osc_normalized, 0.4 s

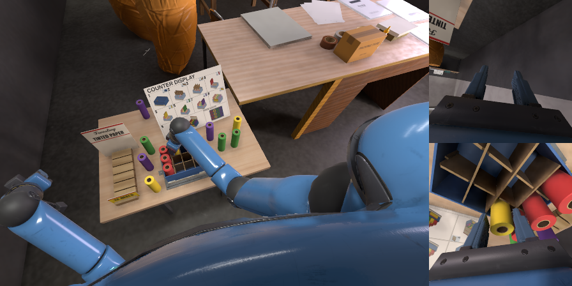R 560 11 987, 22 21 -95, -69 72 0, 46. L 475 458 1189, 68 41 -60, -52 86 0, 47. Base. Camera 94 -23 1755, 48 -17 -86, -34 -94 0

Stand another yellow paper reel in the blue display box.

[0.002, -0.001, 0.199, 0.000, 0.000, 0.000, -0.35, 0.000, 0.000, 0.000, 0.000, 0.000, 0.000, 0.00, 0.000, 0.000, 0.000]
